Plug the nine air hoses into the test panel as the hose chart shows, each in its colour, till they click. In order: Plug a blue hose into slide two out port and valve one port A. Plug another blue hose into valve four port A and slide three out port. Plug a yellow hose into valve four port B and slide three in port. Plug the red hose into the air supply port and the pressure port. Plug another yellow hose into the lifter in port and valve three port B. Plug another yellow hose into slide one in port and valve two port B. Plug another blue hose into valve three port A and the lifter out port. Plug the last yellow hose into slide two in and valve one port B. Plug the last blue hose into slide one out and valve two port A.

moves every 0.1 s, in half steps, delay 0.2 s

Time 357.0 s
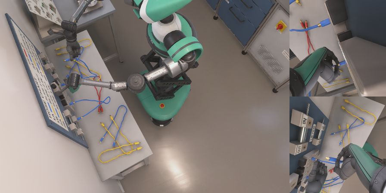C568 R387792421505555416476582552000t518536606i519552608m507546562r490543555l478542551e427755522 L374809393431543559474410535000t513462606i519447610m506455562r489457556l478458551e485764371

hold
hold
L490494487
L499494492
L507494495
L513494499
L513494499
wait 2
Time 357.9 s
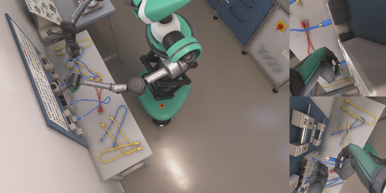C568 R386793420506555417476582552000t518536606i519552608m507546562r490543555l478542551e427755522 L375809393430542558474410535000t514462607i519448610m506455562r489457556l478458551e487764366

hold
hold
hold
hold
hold
R498498490505512496500 L500494500t505479485i505520483m500501501l500501501
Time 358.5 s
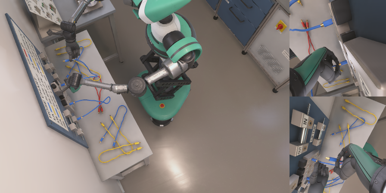C568 R386793420506555417476582552000t518536606i519552608m507546562r490543555l478542551e427755522 L376809393431542558475410535000t516462607i519448610m506455562r489457556l478458551e487764366

R489500479507524491500 L498494501t503489493i502508491m500500502r500500503l501502503
R468500465507524491500 Lt502503499i499493497m500503507r501504506l501502506
R447502461504516494500 L502496499t501509499i498488498m500501510r501504507l501502507
R442500463 L504498500t501511500i498488499r500502506
R452500472502502499500t501513493i503487492 L509498501t500507501i498493501m500499505
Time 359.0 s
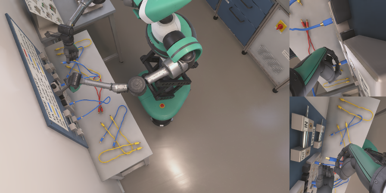C568 R380793414497558419488581558000t518536606i519552608m507546562r490543555l478542551e425754512 L376808393430542558475410535000t517464606i519442607m506457569r490460562l478460557e487764367

R472498485t501515492i503485491 L525488492i500498500l500500501
R490498496t502517490i504484489 L544476482i500501500r500499502
Rt501513493i503487492r499501500 L568468487t500499500
R502498499t501510495i502490494 L587466501503500497500t500502500i500498500r500500501
L598468518511496491500
